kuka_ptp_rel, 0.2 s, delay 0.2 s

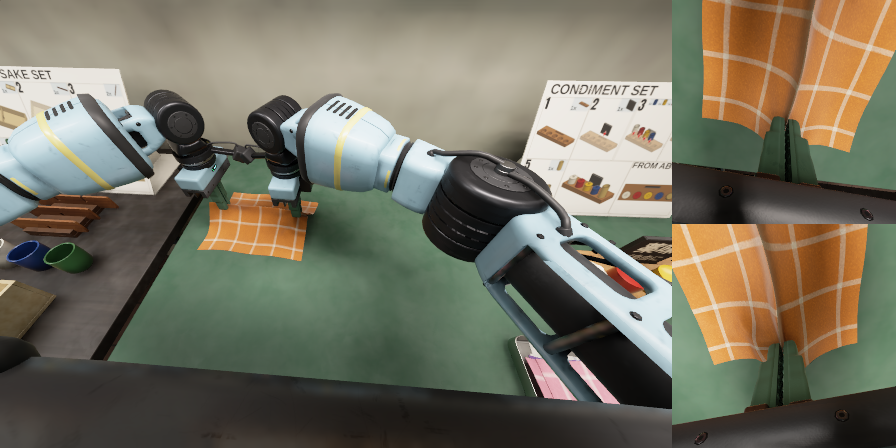R joints 115 -14 -86 51 82 -91 -23, 546 122 60, 0 0 -100, 100 -4 0, 2. L joints 112 49 -82 91 85 -92 -51, 557 302 59, -1 0 -100, -100 5 1, 2. Torso joints 361. Base. Head 4 52. Camera 205 5 455, 61 4 -79, 7 -100 0

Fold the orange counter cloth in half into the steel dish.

R: PTP_REL {A1 1.97, A2 0.58, A3 -0.16, A4 0.76, A5 1.96, A6 -0.76, A7 0.30}
R: GRIP(3.1)
L: PTP_REL {A1 1.38, A2 -0.40, A3 0.75, A4 -0.06, A5 0.92, A6 -1.81, A7 0.37}
L: GRIP(3.0)
